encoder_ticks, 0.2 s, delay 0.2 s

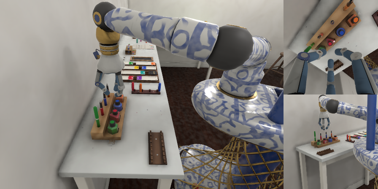R joints -77 77 -94 83 77 95 132, 492 306 158, 1 0 -100, -76 -65 -1, 27, tips 0 -22 146, 19 10 146, -19 11 146. Torso joints 529. Base. Camera 193 695 471, 35 -75 -56, -90 -43 2
1169,2919,977,2998,2926,3130,3555,27,0,-22,146,19,10,146,-19,11,146,529,0,0,2048

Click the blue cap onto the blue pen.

1148,2906,955,3213,2892,3099,3262,28,0,-22,146,19,10,146,-19,11,146,528,0,0,2048
